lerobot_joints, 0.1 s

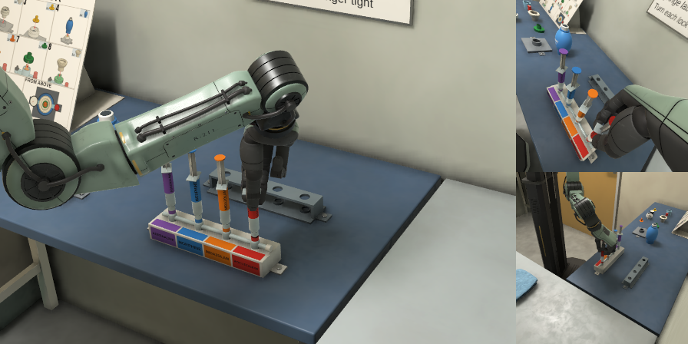R joints 61 18 88 28 -102 -60, 398 -375 136, -19 11 -97, 97 17 -17, 9, tips 19 41 148, 31 69 149, 8 69 150, -13 49 74. Torso joints 779. Base. Camera -733 -680 903, 82 22 -52, 22 -97 -5
{"j1.pos": 60.7, "j2.pos": 18.4, "j3.pos": 87.8, "j4.pos": 28.4, "j5.pos": -101.7, "j6.pos": -60.2, "grip.pos": 7, "thumb_x.pos": 19.5, "thumb_y.pos": 41.2, "thumb_z.pos": 148.4, "index_x.pos": 30.8, "index_y.pos": 68.8, "index_z.pos": 149.4, "middle_x.pos": 8.3, "middle_y.pos": 68.9, "middle_z.pos": 150.2, "ring_x.pos": -13.3, "ring_y.pos": 49.0, "ring_z.pos": 73.6, "t1.pos": 779.1, "forward.pos": 0.0, "left.pos": 0.0, "turn_left.pos": 0.0}

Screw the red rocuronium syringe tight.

{"j1.pos": 60.9, "j2.pos": 13.4, "j3.pos": 95.0, "j4.pos": 25.0, "j5.pos": -94.8, "j6.pos": -41.7, "grip.pos": 0, "thumb_x.pos": 20.5, "thumb_y.pos": 56.8, "thumb_z.pos": 143.4, "index_x.pos": 29.1, "index_y.pos": 62.4, "index_z.pos": 147.3, "middle_x.pos": 8.0, "middle_y.pos": 60.6, "middle_z.pos": 146.8, "ring_x.pos": -13.3, "ring_y.pos": 49.9, "ring_z.pos": 70.6, "t1.pos": 779.1, "forward.pos": 0.1, "left.pos": 0.0, "turn_left.pos": 0.0}
